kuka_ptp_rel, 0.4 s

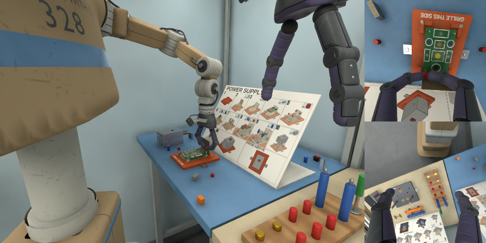R joints 124 7 -116 93 -67 33 85, 393 -114 309, 0 0 -100, 0 100 0, 126, tips 0 -74 146, 0 74 147. L joints 79 44 -111 93 -62 -9 79, 362 338 43, 0 0 -100, -51 86 0, 7, tips 0 13 129, 0 -11 130. Torso joints 637. Base. Camera 238 -349 350, 5 96 -27, 100 -6 -3

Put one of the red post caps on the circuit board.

L: PTP_REL {A1 -0.51, A2 -0.37, A3 -0.08, A4 -0.89, A5 0.50, A6 0.01, A7 -0.48}
L: GRIP(0.0)
